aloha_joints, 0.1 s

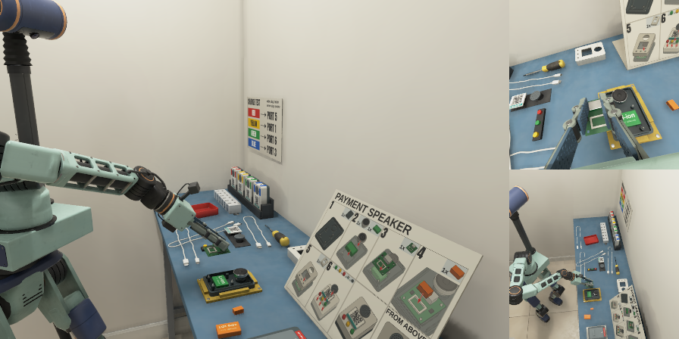R joints 53 73 77 136 -136 41 -108, 511 193 929, 57 47 -67, 63 -78 0, 25. Torso joints 367. Base. Camera 898 -672 1348, -30 93 -22, 95 31 0
[0.922, 1.266, 1.348, 2.380, -2.366, 0.711, -1.880, 0.18, 0.367, 0.000, 0.000, 0.000]

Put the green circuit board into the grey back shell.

[0.994, 1.246, 1.289, 2.318, -2.354, 0.577, -1.966, 0.00, 0.366, 0.000, 0.000, 0.000]
